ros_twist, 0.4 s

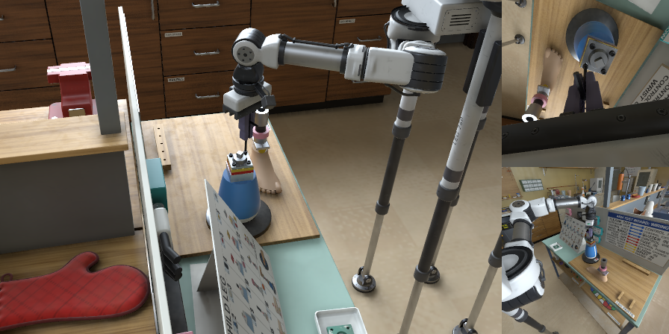R 719 169 1066, 1 -1 -100, 85 53 0, 4. Base. Camera 988 1281 1865, -19 -76 -62, -97 23 3

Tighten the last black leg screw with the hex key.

twist: {linear: {x: 0.000, y: 0.001, z: -0.002}, angular: {x: 0.01, y: 0.00, z: -1.01}}
gripper: {position: 0.000}
cmd_vel: {linear: {x: 0.000, y: 0.000}, angular: {z: 0.000}}
